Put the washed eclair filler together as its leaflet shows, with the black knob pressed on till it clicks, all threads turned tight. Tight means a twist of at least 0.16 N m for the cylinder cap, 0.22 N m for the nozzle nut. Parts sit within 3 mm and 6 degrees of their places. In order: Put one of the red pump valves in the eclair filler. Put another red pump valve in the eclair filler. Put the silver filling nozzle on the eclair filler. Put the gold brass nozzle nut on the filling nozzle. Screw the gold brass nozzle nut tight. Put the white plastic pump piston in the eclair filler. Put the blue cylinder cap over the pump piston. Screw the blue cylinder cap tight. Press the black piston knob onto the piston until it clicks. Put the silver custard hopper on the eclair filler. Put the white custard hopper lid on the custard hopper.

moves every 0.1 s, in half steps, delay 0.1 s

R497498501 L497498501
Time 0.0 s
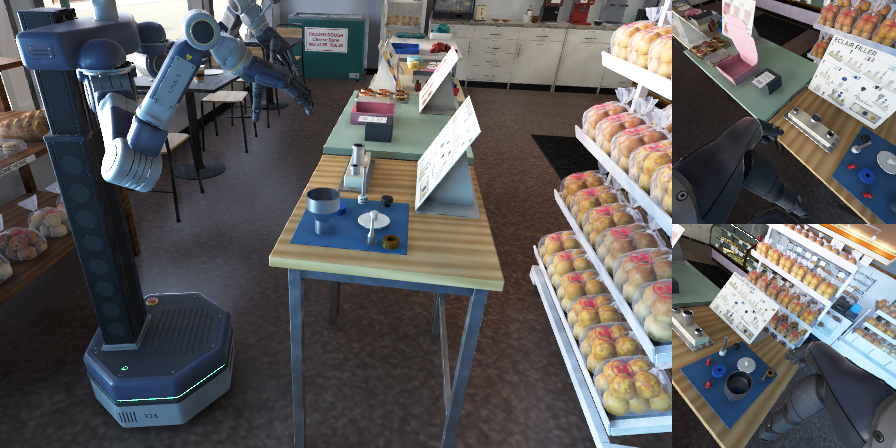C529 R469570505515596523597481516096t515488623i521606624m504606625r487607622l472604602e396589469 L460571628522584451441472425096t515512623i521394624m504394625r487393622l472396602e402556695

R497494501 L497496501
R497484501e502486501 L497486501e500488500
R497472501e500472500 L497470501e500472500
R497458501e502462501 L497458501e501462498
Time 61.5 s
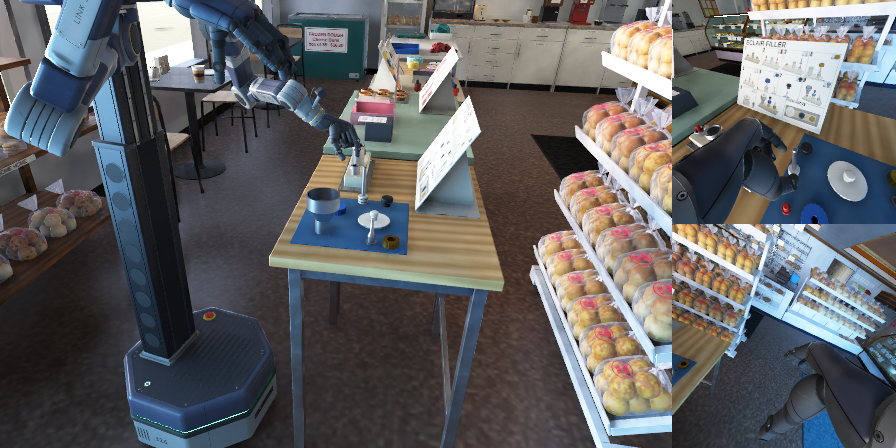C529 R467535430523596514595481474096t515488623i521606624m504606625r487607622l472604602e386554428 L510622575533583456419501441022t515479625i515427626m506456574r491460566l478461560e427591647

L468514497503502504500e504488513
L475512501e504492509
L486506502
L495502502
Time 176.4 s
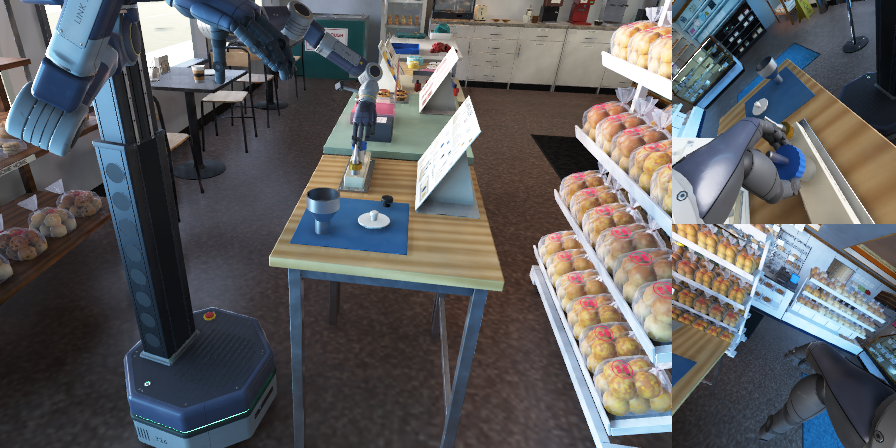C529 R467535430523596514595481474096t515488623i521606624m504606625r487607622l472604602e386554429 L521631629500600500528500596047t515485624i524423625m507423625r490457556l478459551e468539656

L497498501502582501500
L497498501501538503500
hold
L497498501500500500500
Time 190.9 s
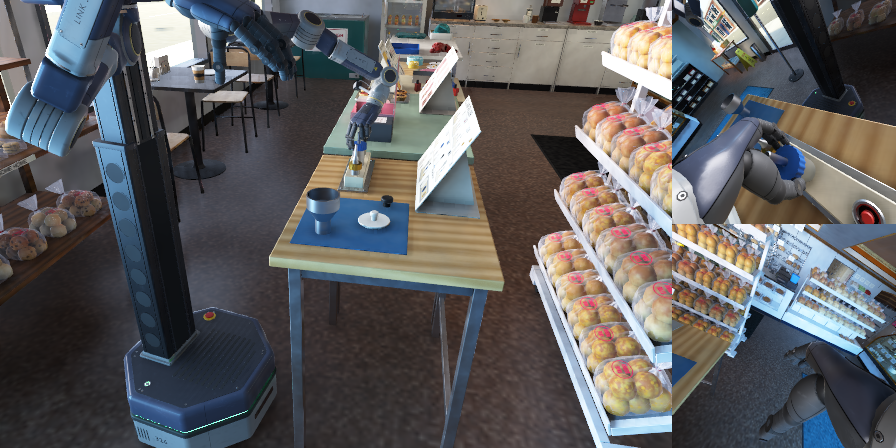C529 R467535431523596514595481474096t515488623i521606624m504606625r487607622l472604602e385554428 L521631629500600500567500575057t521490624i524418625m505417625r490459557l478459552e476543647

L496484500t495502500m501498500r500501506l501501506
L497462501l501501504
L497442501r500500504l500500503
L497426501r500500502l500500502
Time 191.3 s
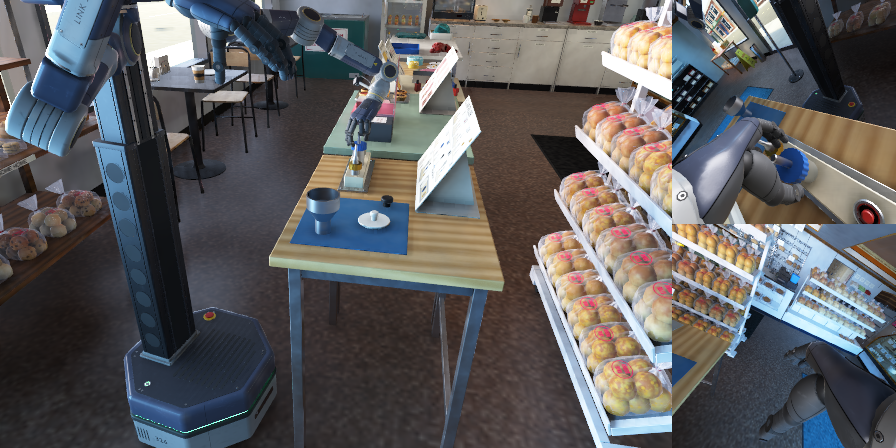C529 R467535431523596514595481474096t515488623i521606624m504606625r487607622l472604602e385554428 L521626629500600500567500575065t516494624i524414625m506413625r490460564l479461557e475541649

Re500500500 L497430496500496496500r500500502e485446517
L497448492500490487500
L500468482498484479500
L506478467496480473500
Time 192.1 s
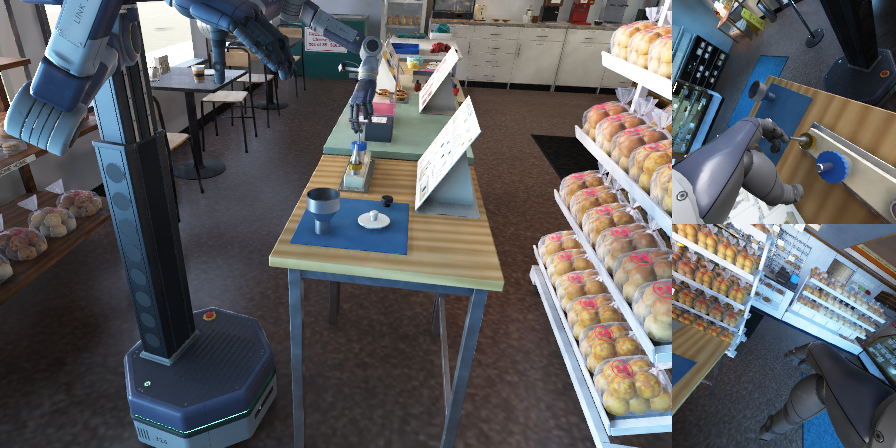C529 R467535431523596514595481474096t515488623i521606624m504606625r487607622l472604602e385554428 L524611618528596500547486587065t516494624i524414625m506413625r490460566l478461559e462524660

L512518441489474474500
L514524438486474475500
L518528435486472479500
L520534431484470487500
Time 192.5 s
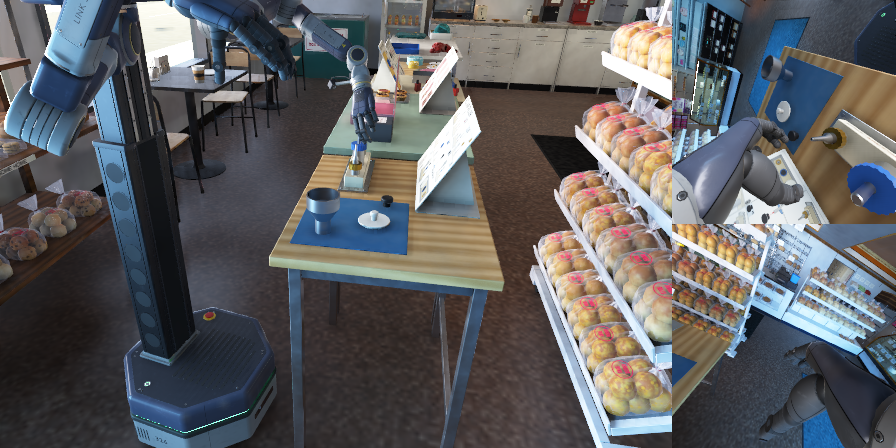C529 R467535431523596514595481474096t515488623i521606624m504606625r487607622l472604602e385554428 L528616605545589500527486595065t516494624i524414625m506413625r490460566l478461559e458527663

L521538428483470494500
L521540428483470502500
L521542432484470510500
L520542439485470517500
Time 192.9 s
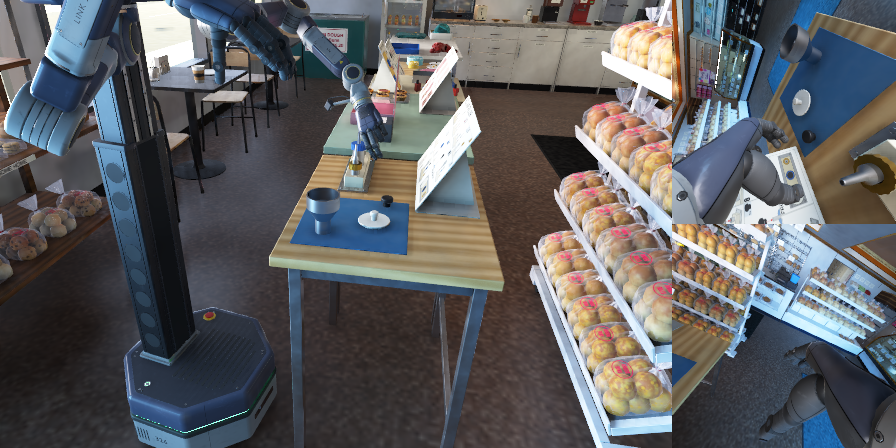C529 R467535430523596514595481474096t515488623i521606624m504606625r487607622l472604602e385554428 L533624589546589500504498600065t516494624i524414625m506413625r490460566l478461559e464533659

L518538447486474522500
L518536453490476524500
L517536457493476526500
L515536463494476529500
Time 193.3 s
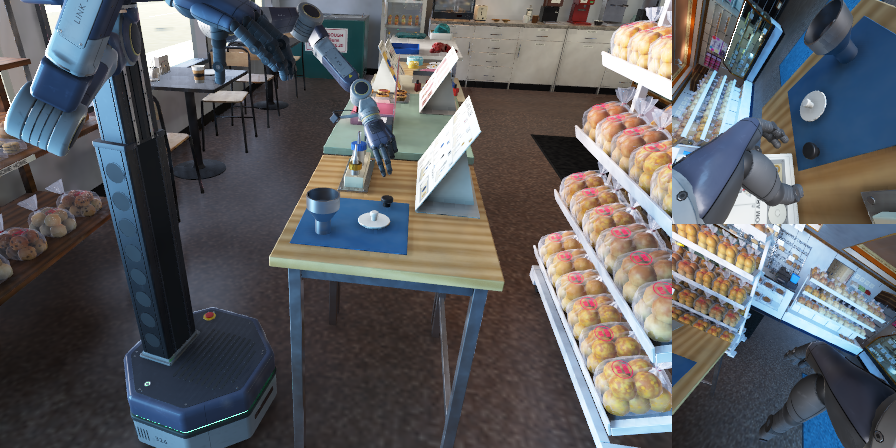C529 R467535430523596514595481474096t515488623i521606624m504606625r487607622l472604602e385554428 L537633578531595500483505598065t516494624i524414625m506413625r490460566l478461559e475538649

L513536466494478529500
L512536472495480527500
L508534480497482523500
L505526489500486518500
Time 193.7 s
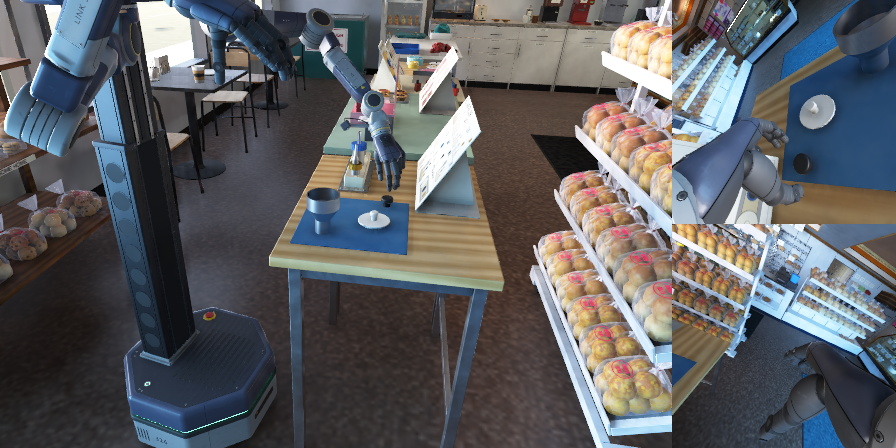C529 R467535430523596514595481474096t515488623i521606624m504606625r487607622l472604602e385554428 L540641571509600500466503594065t516494624i524414625m506413625r490460566l478461559e483541637

L500518496500490513500
L500512500500494509500
L500508500
hold
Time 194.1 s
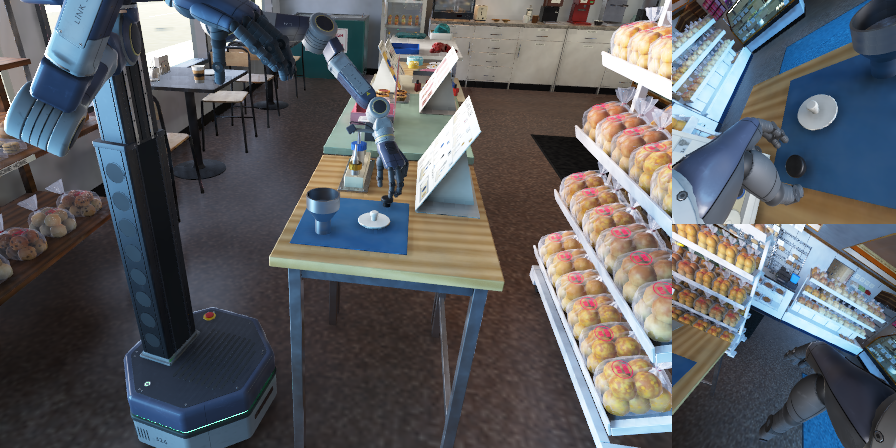C529 R467535430523596514595481474096t515488623i521606624m504606625r487607622l472604602e385554428 L540645569500600500460500592065t516494624i524414625m506413625r490460566l478461559e486544631

hold
hold
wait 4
L501512503t499495500i500505500m501505500
L502524501
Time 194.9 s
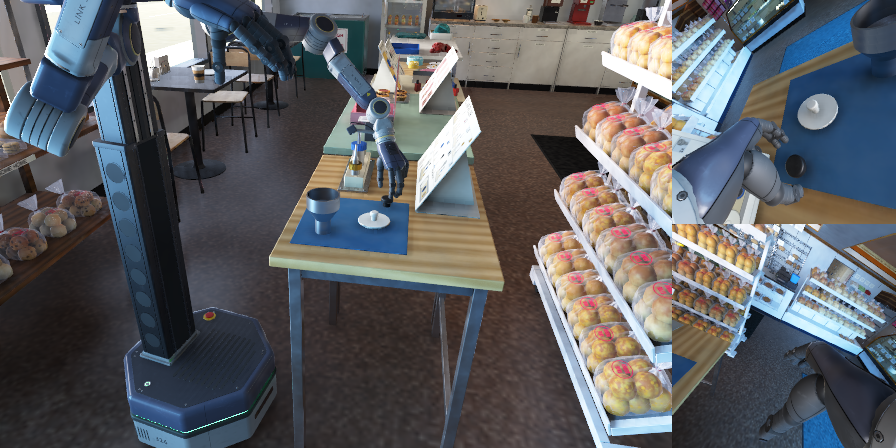C529 R467535430523596514595481474096t515488623i521606624m504606625r487607622l472604602e385554428 L540646569500600500460500592065t516494624i524414625m506413625r490460566l478461559e486544631

L500530500499498502500t500495500i500505500m500505500
L499528502t500496500i500505500m500505500
L499520502t500496500i500505500m500505500
L499512502t500496500i500505500m500505500
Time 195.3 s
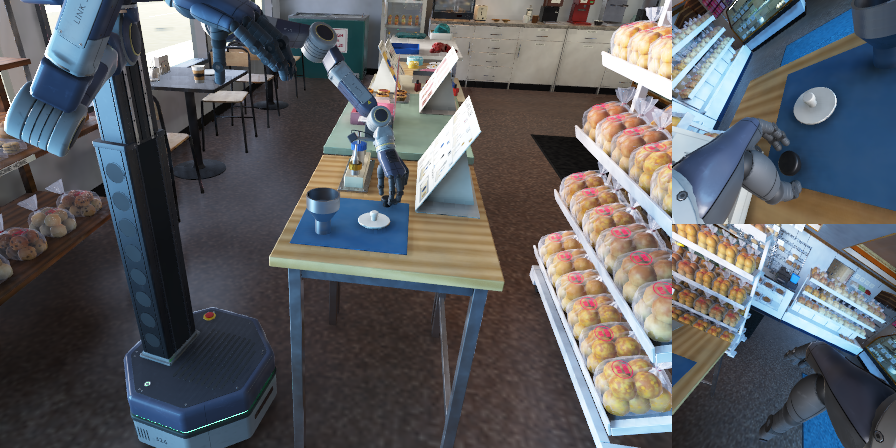C529 R467535430523596514595481474096t515488623i521606624m504606625r487607622l472604602e385554428 L541652569499600500459500591052t515488624i524421625m506420625r490460566l478461559e486550629

Lt500496500i500505500m500505500
Lt500496500i500505500m500505500
Lt500496500i500505500m500505500
Lt500496500i500505500m500505500
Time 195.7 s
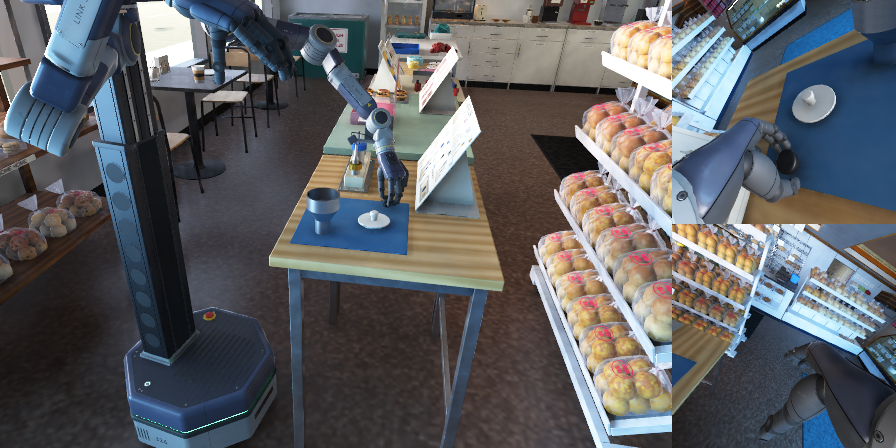C529 R467535430523596514595481474096t515488623i521606624m504606625r487607622l472604602e385554428 L541653570499600500459500591041t515483624i524427625m506426625r490460566l478461559e486552629

Lt500496500i500505500m500505500
Lt500496500i500505500m500505500
Lt500495500i500505500m500505500
Lt500494499i499503499m500503499
Lt502479495i498509497m499509496r500499498l501500499
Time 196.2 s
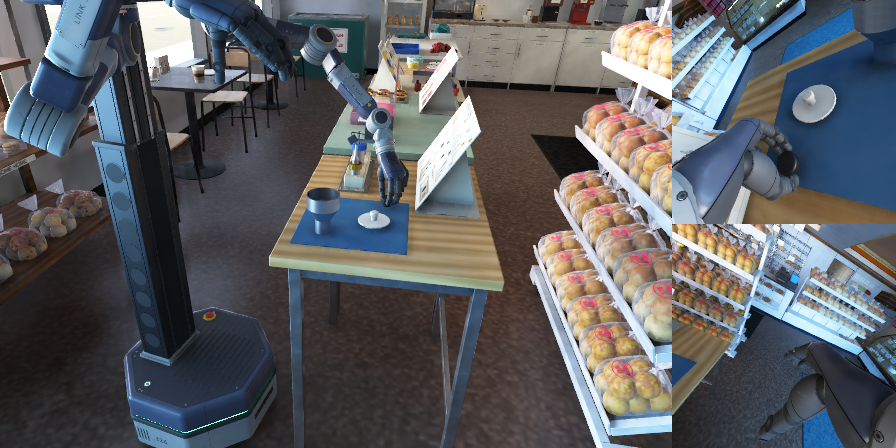C529 R467535430523596514595481474096t515488623i521606624m504606625r487607622l472604602e385554428 L541653570499600500459500591033t515480625i524432626m506432626r490460566l478461559e486552629

Lt503466488i497516494m499515493r500500497l501500497
Lt504462486i498518494m499517493
Lt504463486i498519494m500518493r500500497e493514505
Lr500500497l501500498e487526511
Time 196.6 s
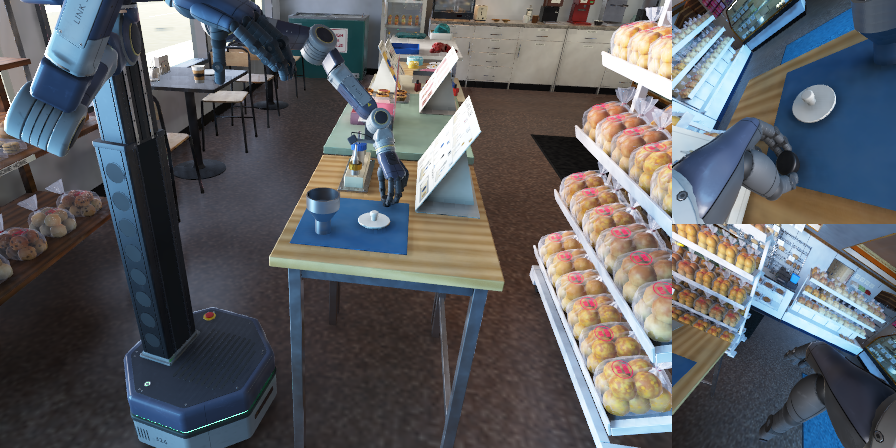C529 R467535430523596514595481474096t515488623i521606624m504606625r487607622l472604602e385554428 L541653570499600500459500591029t515477624i524433625m506433625r490460563l479461557e486552629

L497498501498500499500l501499498e484530514
Lm499519492r500500497l500500498e486530511
Ll500500498e485532508
Le483534507
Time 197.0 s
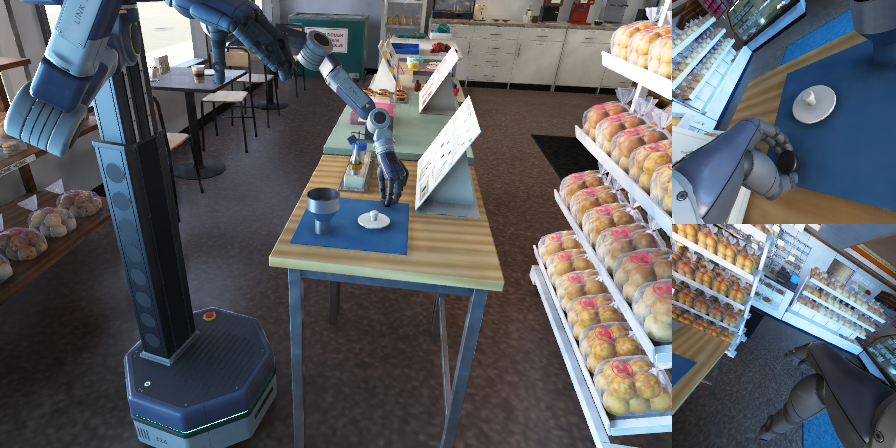C529 R467535430523596514595481474096t515488623i521606624m504606625r487607622l472604602e385554428 L541653569500600499459500591028t515477624i525434625m507433625r490460560l479460554e482557632

L499498502r500499498l500499498e484530505
L498490504e487518507
L495478504501500498500e491502513
L493464514501496498500r500499498l500499499
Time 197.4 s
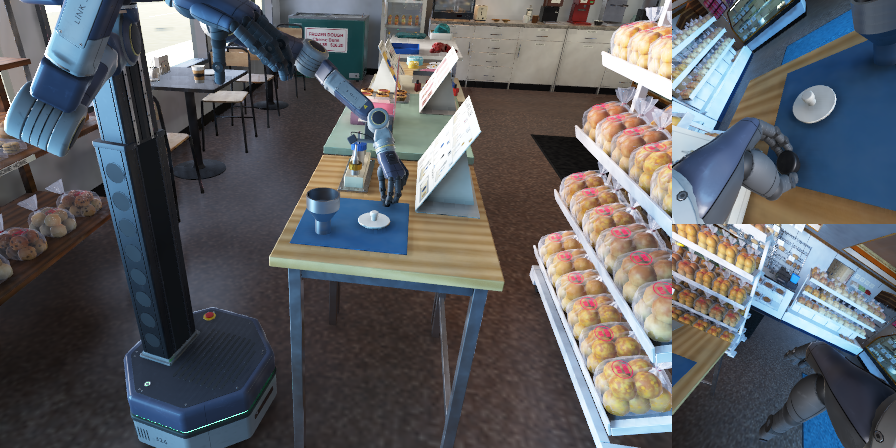C529 R467535430523596514595481474096t515488623i521606624m504606625r487607622l472604602e385554428 L541653570500600499459500591028t515477624i525434625m507433625r490459558l479460552e479563634

L491452527500492500500
L484444544500490500500
L478438556498488499500r499498499
L474434568500488500500
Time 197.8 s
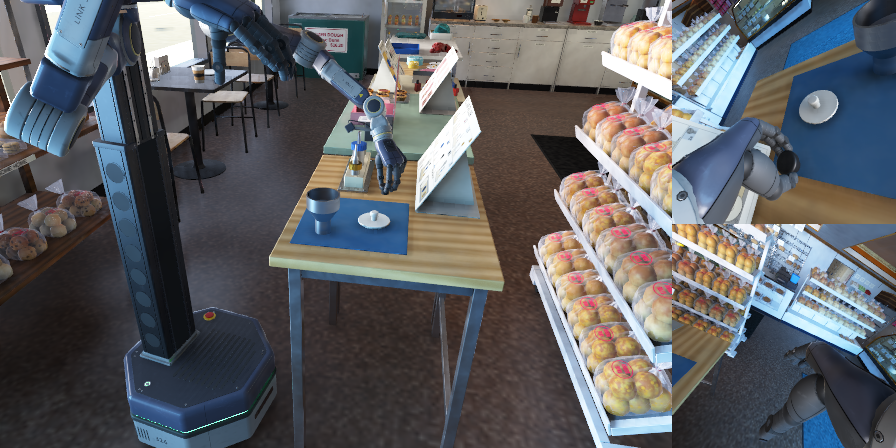C529 R467535430523596514595481474096t515488623i521606624m504606625r487607622l472604602e385554428 L539643575501600500455500589028t515477624i525434625m507433625r490458556l478459551e476555643

L474434572499488502500
L473436574499486502500
L472438576500486500500
L471440577500486500500
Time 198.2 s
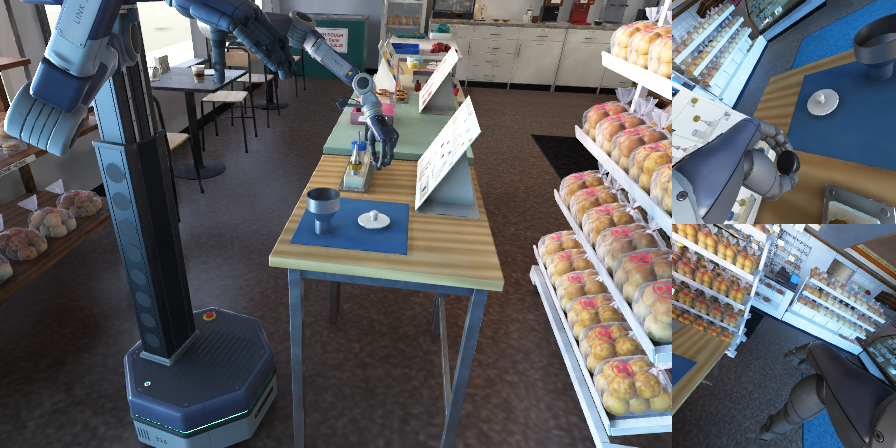C529 R467535431523596514595481474096t515488623i521606624m504606625r487607622l472604602e385554428 L534629590501600499446501584028t515477624i525434625m507433625r490457556l478458551e467542656

L471442577499486502500
L472444580499486502500
L471448582500486500500
L471454582500488500500
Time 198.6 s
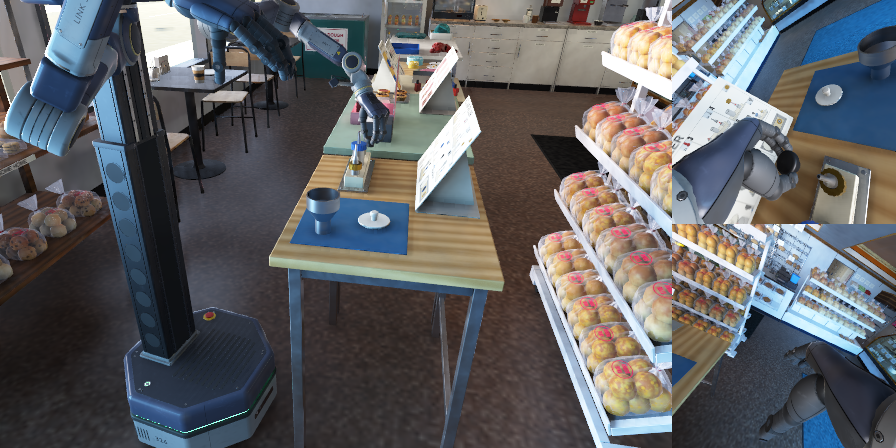C529 R467535431523596514595481474096t515488623i521606624m504606625r487607622l472604602e385554428 L528617607501600499437501578028t515477624i525434625m507433625r490457556l478458551e454532666

L473462578501488503500
L476478569501490503500
L480496557500492500500
L486510536500494500500
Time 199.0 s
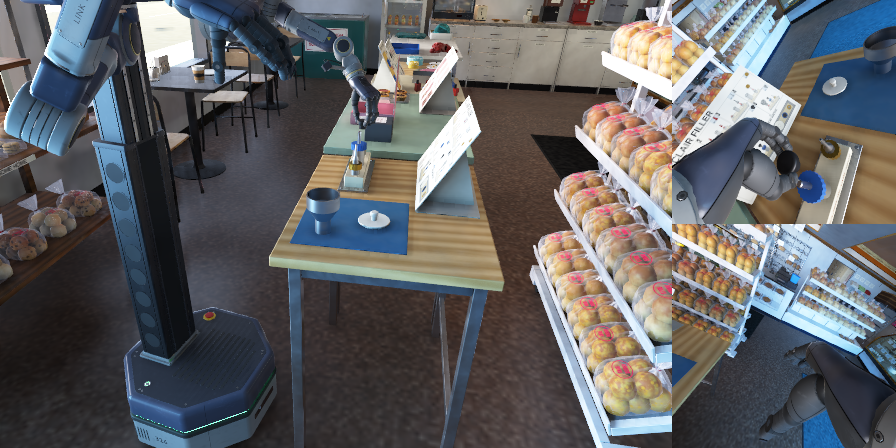C529 R467535431523596514595481474096t515488623i521606624m504606625r487607622l472604602e385554428 L523609624500600500431500572028t515477624i525434625m507433625r490457556l478458551e440527671

L494518517500496500500
L497514505
hold
hold
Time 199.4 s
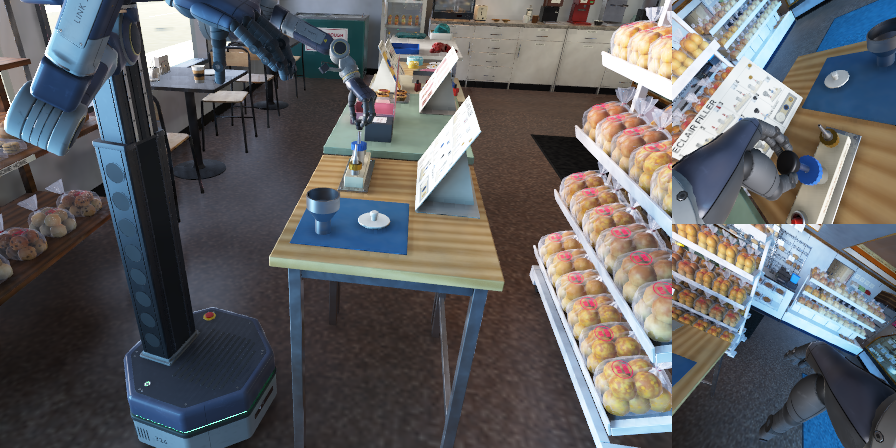C529 R467535431523596514595481474096t515488623i521606624m504606625r487607622l472604602e385554428 L521612629500600499428501570028t515477624i525434625m507433625r490457556l478458551e437529672

hold
Lt505463486
hold
L498506499
L499516497
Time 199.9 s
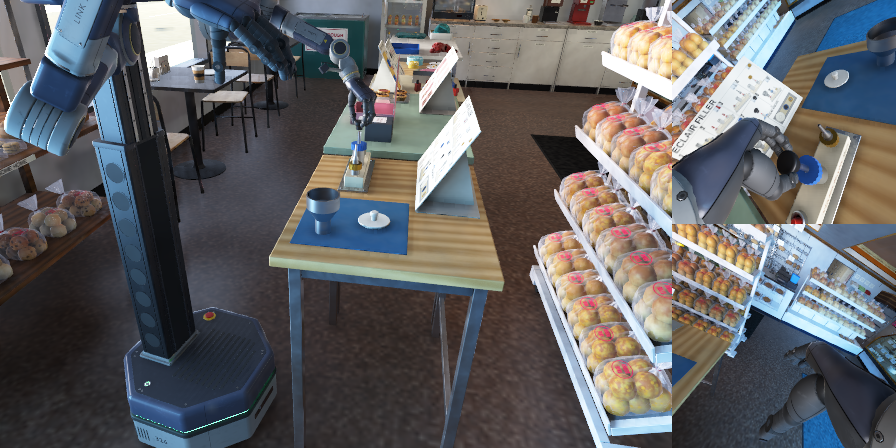C529 R467535431523596514595481474096t515488623i521606624m504606625r487607622l472604602e385554428 L521612629501600500428501570028t515477624i525434625m507433625r490457556l478458551e437529672

L499520497
L498518499
L498516499
L498512499
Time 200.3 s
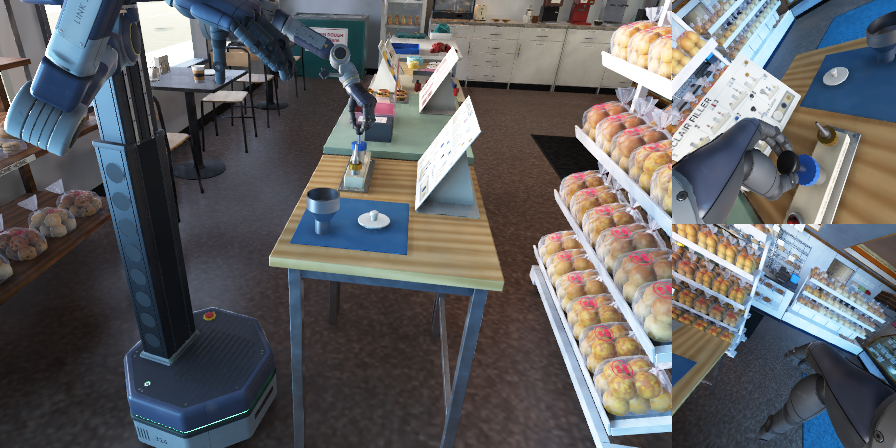C529 R467535431523596514595481474096t515488623i521606624m504606625r487607622l472604602e385554428 L521616629500600500428501570028t515477624i525434625m507433625r490457556l478458551e438532672

L497512501
L497516501
L497520501
L496522503
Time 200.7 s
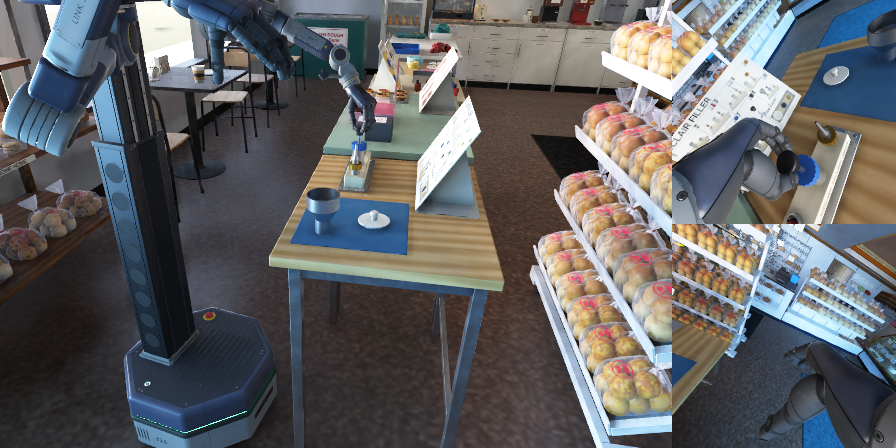C529 R466535430523596514595481474096t515488623i521606624m504606625r487607622l472604602e385554429 L521616629501600500428501570028t515477624i525434625m507433625r490457556l478458551e438532672

hold
hold
L496506503
L496490503
L499474502
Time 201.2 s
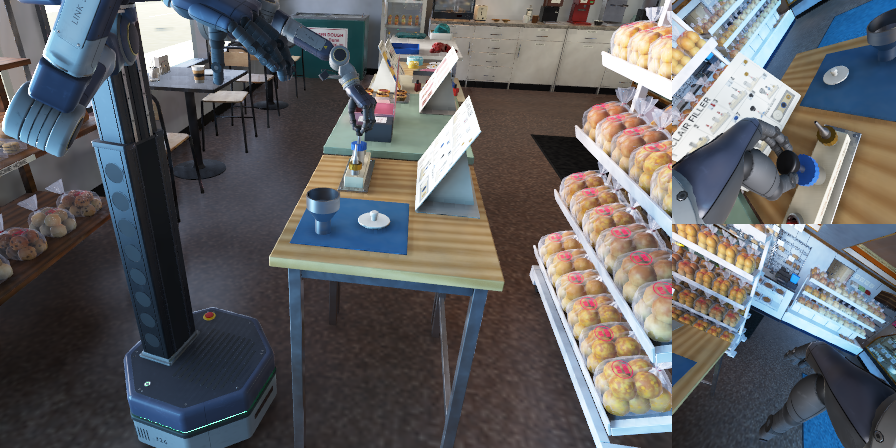C529 R467536430523596514595481474096t515488623i521606624m504606625r487607622l472604602e385554428 L521616629501600500428501570028t515477624i525434625m507433625r490457556l478458551e439532672

L498460499
L496458500
L496462500
L498474499
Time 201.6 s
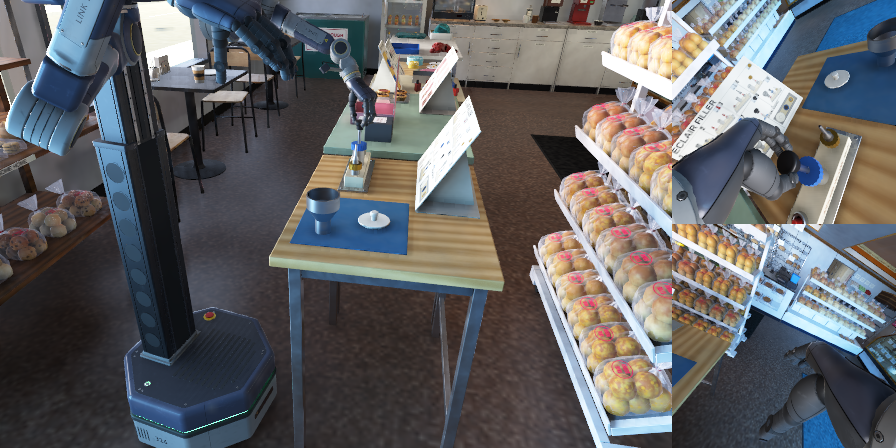C529 R467535431523596514595481474096t515488623i521606624m504606625r487607622l472604602e385554428 L521610629500600500428500570028t516477624i525434625m507433625r490457556l478458551e437528672

hold
hold
L497500501
hold
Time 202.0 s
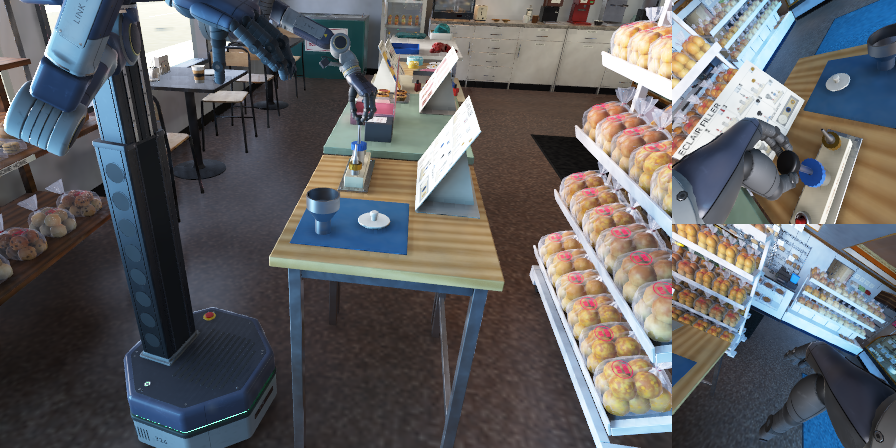C529 R467535431523596514595481474096t515488623i521606624m504606625r487607622l472604602e385554428 L521607629500600500428501570028t516477624i525434625m507433625r490457556l478458551e437526672

hold
L497514501
L498530499
L498536499t503463485m499518492
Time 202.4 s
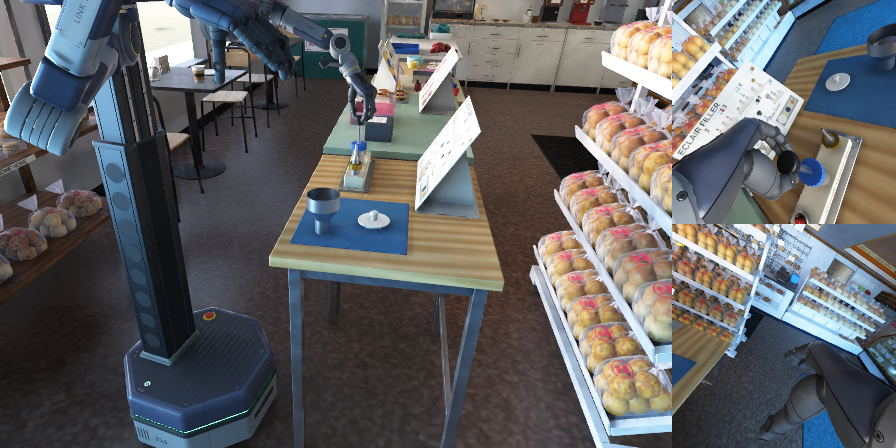C529 R467535431523596514595481474096t515488623i521606624m504606625r487607622l472604602e385554428 L521608629500600500428501570028t516477624i525434625m507433625r490457556l478458551e437526672

L500530500
L497524501
L497516501
hold
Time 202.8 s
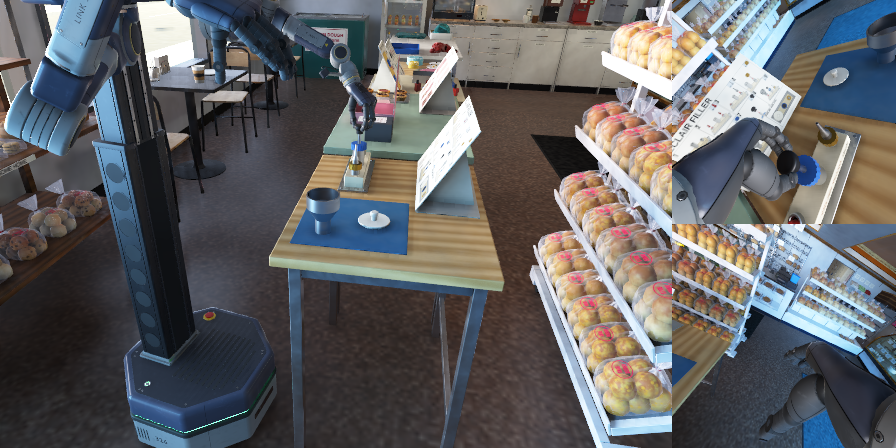C529 R467535431523596514595481474096t515488623i521606624m504606625r487607622l472604602e385554428 L521616629500600499428501570028t515476624i525434625m507433625r490457556l478458551e438531672

L498500499
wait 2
L497502501t503472491i497514496m499514494
Lt501490498i499505499m500505498
Lt500501500i500499500m500499500
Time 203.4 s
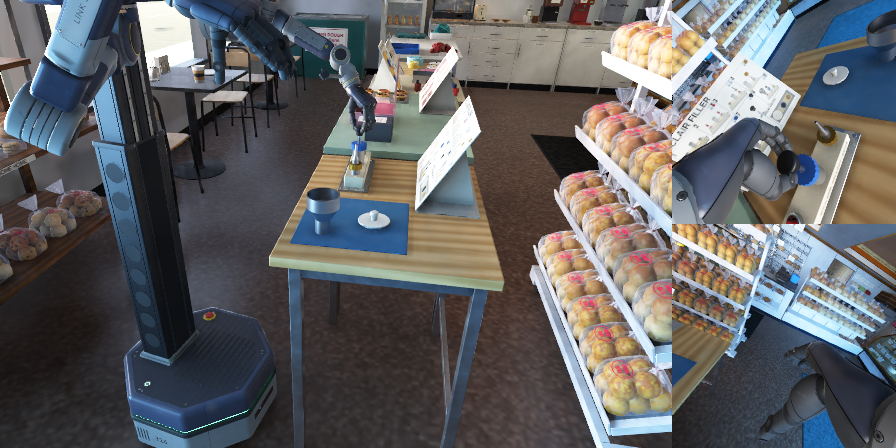C529 R467535431523596514595481474096t515488623i521606624m504606625r487607622l472604602e385554428 L521616629500600500428501570029t515477624i525433625m506433625r490457556l478458551e439531672

Lt500502500i500498500m500498500
Lt500503500i500497500m500497500
Lt500503500i500496500m500496500
Lt500510500i500488500m500488500r500502504l500501502
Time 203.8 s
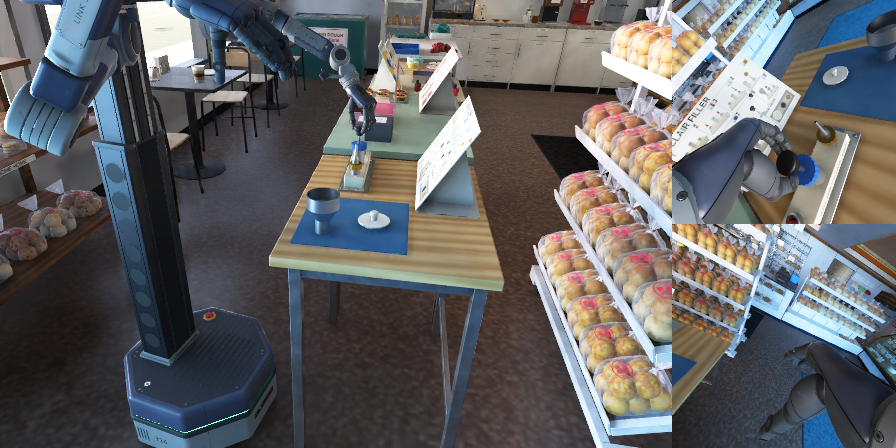C529 R467535431523596514595481474096t515488623i521606624m504606625r487607622l472604602e385554428 L521617629500600500428501570035t515480624i525430626m507430625r490457556l478458551e439532672

L497494501t500516500i499481500m500481500r500501503l501502505
L497476501t500521500i499476500m500477500r500502507l500501504
L497460496500498500500t500523499i499478500m500475500r500500504
L494462481t500518498i499485499r500500504l500500502
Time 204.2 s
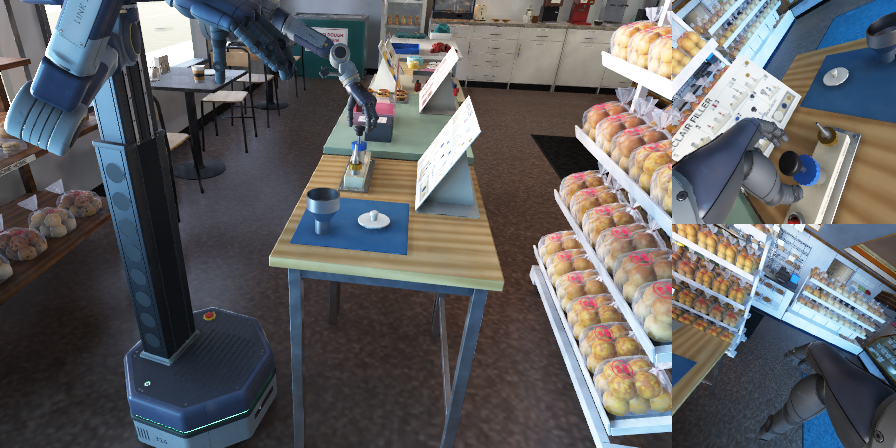C529 R467535431523596514595481474096t515488623i521606624m504606625r487607622l472604602e385554428 L521614629501600500428501570076t515498625i524407626m507408626r490459561l478460555e438530672

L488472462499496502500i499492498m500490499r500500502e507470495
L482482439495494504500i500496498r500500502
L476490420492494507500r500500502l500500502
L473498408487494511500r500500502
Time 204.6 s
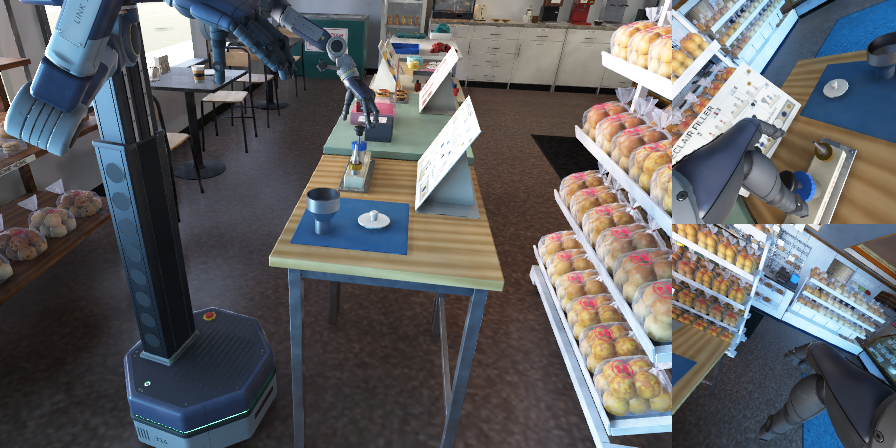C529 R467535431523596514595481474096t515488623i521606624m504606625r487607622l472604602e385554428 L518608619498600497426500567096t515512623i523399626m507394625r490459564l478460557e439523671

L473502403484492514500
L473506400481492515500r500501501l501500501
L472508402480494517500
L472510402478494516500
